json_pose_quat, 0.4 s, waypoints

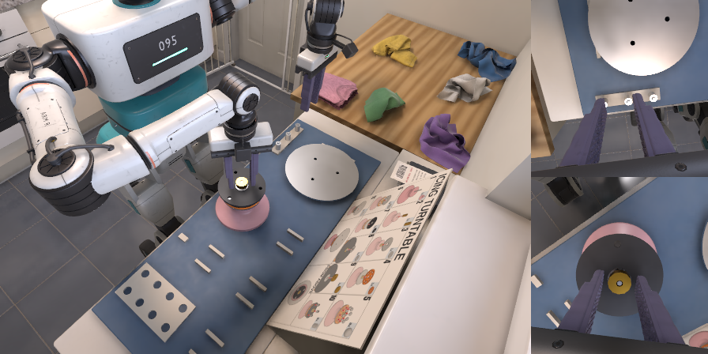R 404 -40 136, 0 0 -100, 62 78 0, 42. L 380 268 184, 0 0 -100, 6 -100 0, 36. Base. Camera 735 -376 746, -38 49 -78, 76 65 4
{"right": {"position": [0.404, -0.040, 0.136], "rotation": [0.001, -0.329, -0.944, -0.001], "gripper": 0.042}, "left": {"position": [0.380, 0.268, 0.184], "rotation": [0.000, -1.000, -0.029, -0.001], "gripper": 0.036}, "base": [0.000, 0.000, 0.000]}

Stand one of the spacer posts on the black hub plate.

{"right": {"position": [0.404, -0.040, 0.135], "rotation": [0.001, 0.041, -0.999, 0.000]}, "left": {"position": [0.353, 0.223, 0.132], "rotation": [0.001, -1.000, -0.028, -0.002]}}
